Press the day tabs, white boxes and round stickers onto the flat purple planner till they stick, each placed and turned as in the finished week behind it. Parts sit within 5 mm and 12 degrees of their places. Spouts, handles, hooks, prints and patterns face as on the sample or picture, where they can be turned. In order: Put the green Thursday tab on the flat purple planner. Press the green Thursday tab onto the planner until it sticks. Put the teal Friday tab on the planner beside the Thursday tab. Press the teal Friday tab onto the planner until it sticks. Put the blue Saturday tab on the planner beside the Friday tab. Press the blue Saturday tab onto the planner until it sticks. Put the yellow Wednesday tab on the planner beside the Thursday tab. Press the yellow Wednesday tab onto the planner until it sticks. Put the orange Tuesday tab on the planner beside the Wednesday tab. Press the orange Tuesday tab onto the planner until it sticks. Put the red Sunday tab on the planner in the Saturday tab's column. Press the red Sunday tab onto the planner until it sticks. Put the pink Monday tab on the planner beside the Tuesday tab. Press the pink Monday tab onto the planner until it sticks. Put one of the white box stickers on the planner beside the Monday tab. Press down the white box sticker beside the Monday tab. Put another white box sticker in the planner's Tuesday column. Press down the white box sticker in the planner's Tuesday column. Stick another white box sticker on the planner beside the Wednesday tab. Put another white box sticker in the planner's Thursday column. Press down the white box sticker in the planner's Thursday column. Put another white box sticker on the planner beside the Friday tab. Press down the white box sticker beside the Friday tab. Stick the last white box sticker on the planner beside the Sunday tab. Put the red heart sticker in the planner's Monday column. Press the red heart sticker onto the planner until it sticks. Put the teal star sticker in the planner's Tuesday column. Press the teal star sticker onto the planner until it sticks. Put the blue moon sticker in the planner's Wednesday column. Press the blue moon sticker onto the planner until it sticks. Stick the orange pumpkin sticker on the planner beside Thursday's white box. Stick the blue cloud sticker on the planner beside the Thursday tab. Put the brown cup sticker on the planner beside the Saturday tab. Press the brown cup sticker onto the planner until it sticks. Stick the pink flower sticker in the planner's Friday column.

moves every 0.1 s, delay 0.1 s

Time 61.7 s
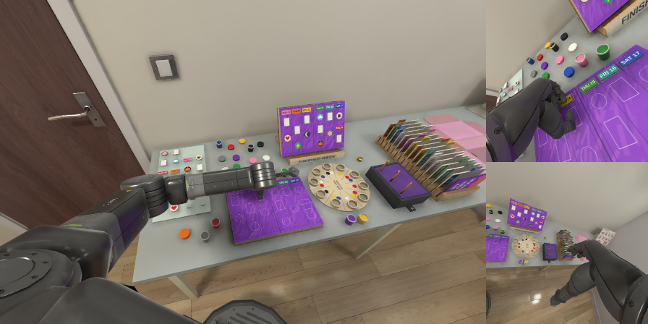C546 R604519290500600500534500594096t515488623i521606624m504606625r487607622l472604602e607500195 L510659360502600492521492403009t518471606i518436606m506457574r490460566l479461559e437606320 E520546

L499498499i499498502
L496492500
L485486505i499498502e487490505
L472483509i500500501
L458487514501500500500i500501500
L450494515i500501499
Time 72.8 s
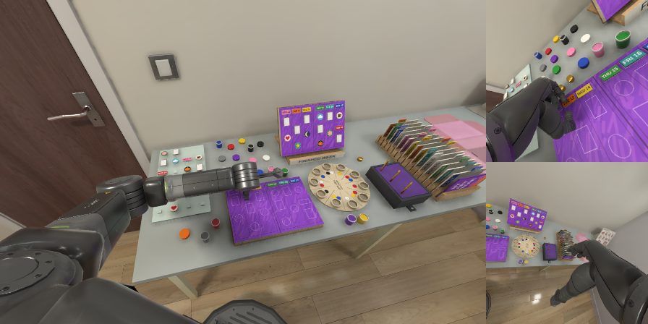C546 R604519289500600500534500594096t515488623i521606624m504606625r487607622l472604602e607500194 L495656358501600492521492403010t517471606i517434609m506457574r490460566l479461559e423603317 E520546

L453491514501500500500e460483493
L446497517e457483489
L444499517501500500500e457481486
L444499517501500500500e460480485
L445499517502500500500e463479484
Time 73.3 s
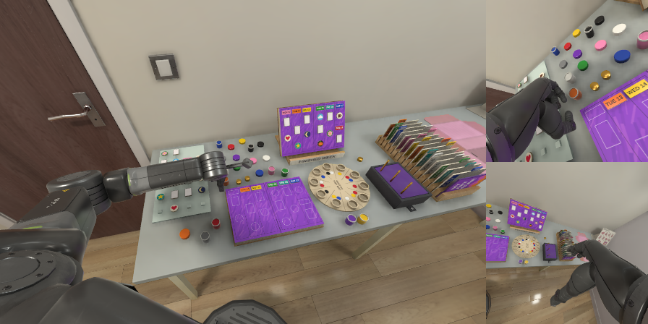C546 R605519290500600500534500594096t515488623i521606624m504606625r487607622l472604602e607500194 L470654366501600493521493402010t517471606i517435608m506457574r490460566l479461559e403594312 E520546

L445500518
L445500518
L446499517501500500500
L445499517502500501500
L445499517
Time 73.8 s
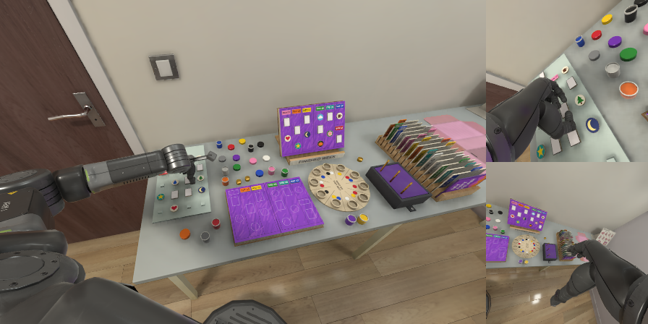C546 R605519290500600500534500594096t515488623i521606624m504606625r487607622l472604602e608500194 L446654374501600495521495402010t517471606i517435608m506457574r490460566l479461559e390586305 E520546

L445499517
L447500517501500500500
L450503516502500500500
L458508513
L470514509
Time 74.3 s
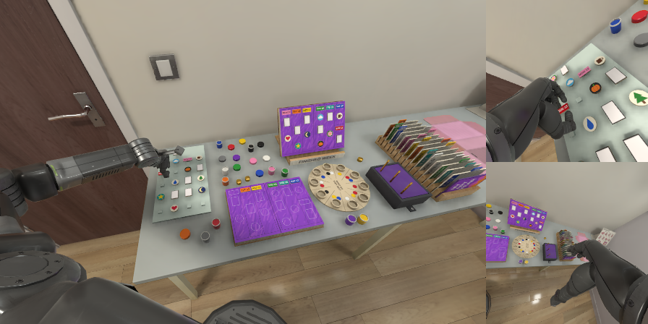C546 R605519290500600500534500594096t515488623i521606624m504606625r487607622l472604602e608500194 L417655383501600498521498402010t517471606i517435608m506457574r490460566l479461559e382577298 E520546

L483517505
L493516503
L500510501
L501506500e502500503
hold
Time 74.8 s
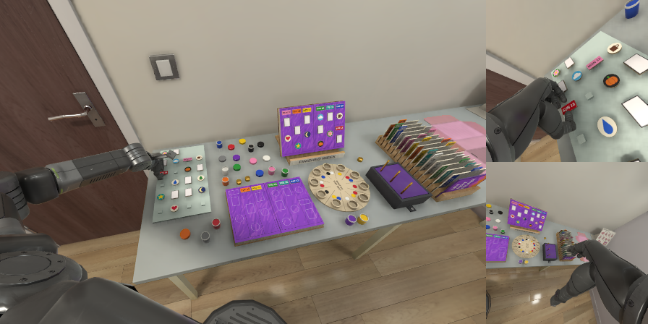C546 R605519290500600500534500594096t515488623i521606624m504606625r487607622l472604602e608500194 L413662384501600498521498402010t517471606i517435608m506457574r490460566l479461559e382579299 E520546

hold
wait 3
L502499500
hold
L502499500
hold
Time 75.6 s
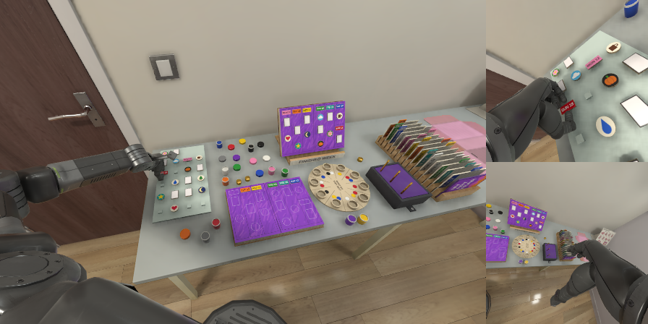C546 R605519290500600500534500594096t515488623i521606624m504606625r487607622l472604602e608500194 L413662384500600498521498402010t517471606i517435608m506457574r490460566l479461559e383579299 E520546

hold
Lt500495500i501505500
hold
Li501505500
Lt500498500i500505500
Lt500501499i500501499
Li500502498m500500498r500500498l500500498
Lt500500498m500500497r500500497
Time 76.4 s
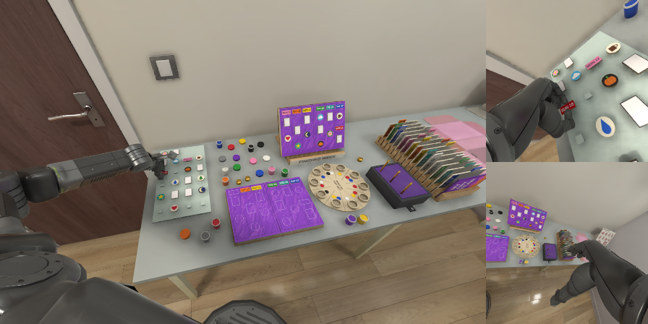C546 R605519290500600500534500594096t515488623i521606624m504606625r487607622l472604602e608500195 L413662384500600498521498402004t517468607i518440609m506457574r490460566l479461559e383579299 E520546

Lt500498499i500504499m500500497l501500497
Li500503500m500500497r500500497
L501498500m500500497r500499498l500499498
L501497500r500499498
L501494500
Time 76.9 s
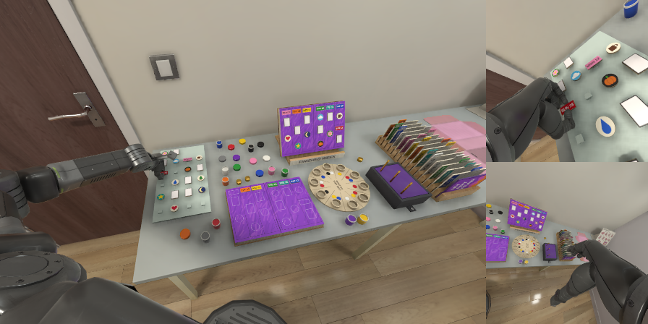C546 R605519290500600500534500594096t515488623i521606624m504606625r487607622l472604602e608500195 L413662384500600498521498402004t517468606i518440608m506456569r490460562l479460556e382579299 E520546

L501490500
L500487500
L500489500
L500493500
hold
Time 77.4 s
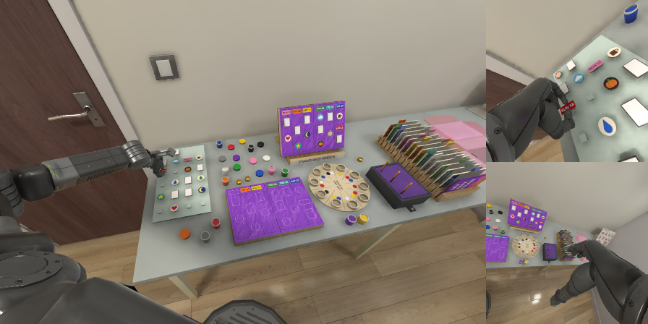C546 R605519290500600500534500594096t515488623i521606624m504606625r487607622l472604602e608500195 L413657384500600498521498402004t517468606i518440609m506456569r490459561l478460555e381577298 E520546

hold
hold
L504495500
L509490499
L521489495
L534492491
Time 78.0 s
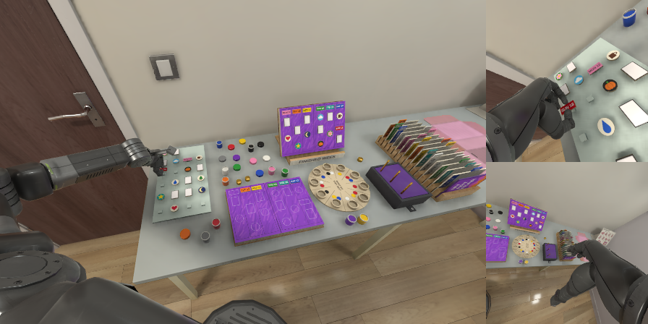C546 R605519290500600500534500594096t515488623i521606624m504606625r487607622l472604602e608500194 L414656384500600498521498402004t517468606i518440609m506456569r490459561l478460555e381576298 E520546

L548496488
L555498487
L558499486
L557500486
L558500486e524520517
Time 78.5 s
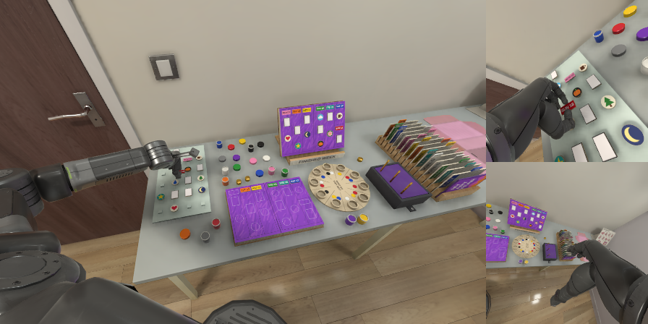C546 R605519290500600500534500594096t515488623i521606624m504606625r487607622l472604602e608500194 L437654378500600498521498402004t517468606i518440609m506456569r490459561l478460555e386582302 E520546

L557500486e528520518
L557499486e531521518
L557499485e534522517
L557500485e538521517
L557499486e541520516
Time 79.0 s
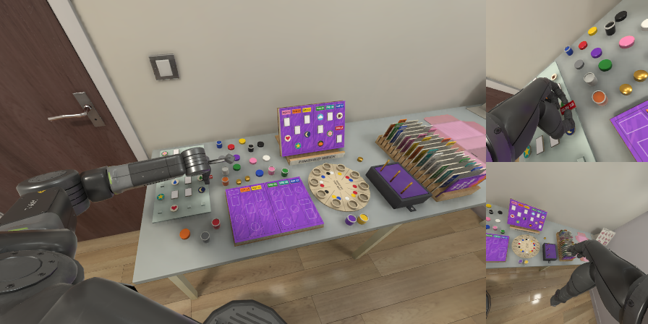C546 R605519289500600500534500594096t515488623i521606624m504606625r487607622l472604602e607500194 L468653370500600498521498402004t517468606i518440609m506456569r490459561l478460555e404595313 E520546

L556500486e544519515
L557500486e546517513
L557500486e548515511
L556500485e550513509
L557499485e552512507
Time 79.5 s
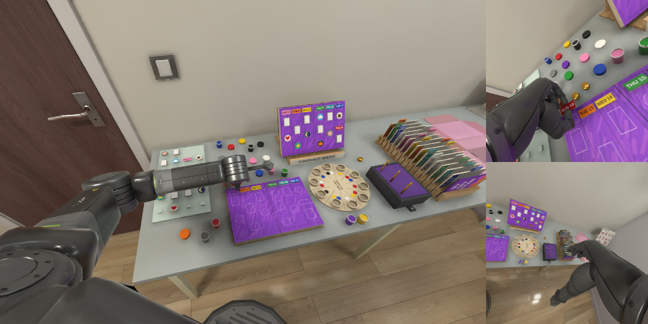C546 R604519290500600500534500594096t515488623i521606624m504606625r487607622l472604602e607500194 L496654363500600498521498402004t517468606i518440609m506456569r490459561l478460555e427603319 E520546

L556499485t500499499i501504497e553509504
L556499486e554506502
L556499486e555504499
L555500486e554502496
L555499485e555499494
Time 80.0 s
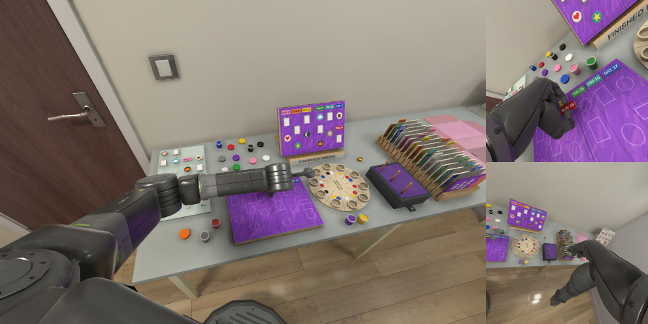C546 R604519290500600500534500594096t515488623i521606624m504606625r487607622l472604602e607500194 L524654356500600497521498402004t517468607i518440608m506456569r490459561l478460555e454606319 E520546

L553500486e553497491
L550502486e551496488
L541505489e543496487
L530508492e532493491
L517511496e519494496
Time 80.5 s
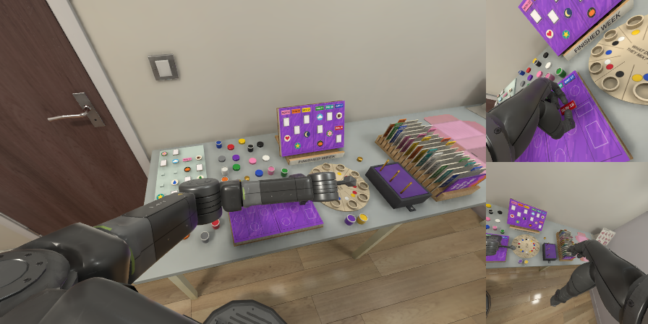C546 R604519290500600500534500594096t515488623i521606624m504606625r487607622l472604602e606500195 L549655350500600498521498402004t517468607i518440608m506456569r490459561l478460555e476604314 E520546

L506511499e508495500
L500508500e502497502
L498504500e501496503
hold
hold
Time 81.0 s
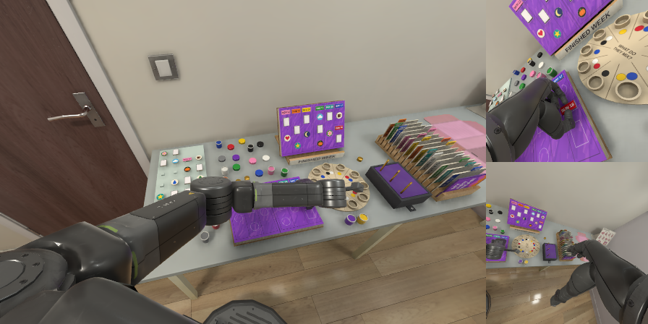C546 R604519290500600500534500594096t515488623i521606624m504606625r487607622l472604602e606500195 L552660349500600498521498402004t518468607i518440607m506456569r490459561l478460555e478602315 E520546

hold
hold
hold
L497499500
hold
